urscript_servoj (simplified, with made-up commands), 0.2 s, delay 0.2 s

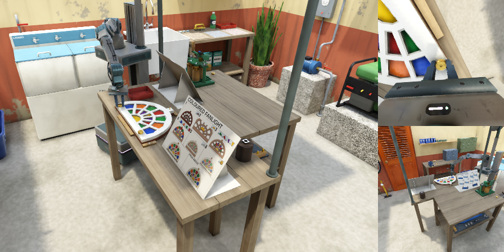R joints -47 79 29 45 -33 62 23, 443 584 52, 0 0 -100, 73 -69 0, 25. Torso joints 616. Base. Camera 1294 1935 870, -63 -57 -53, -68 73 3
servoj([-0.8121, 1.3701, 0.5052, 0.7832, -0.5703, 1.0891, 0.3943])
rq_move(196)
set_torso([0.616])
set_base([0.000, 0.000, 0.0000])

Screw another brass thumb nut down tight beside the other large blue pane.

servoj([-0.8131, 1.3683, 0.5031, 0.7856, -0.5680, 1.0885, 0.4067])
rq_move(161)
set_base([0.000, 0.000, -0.0001])
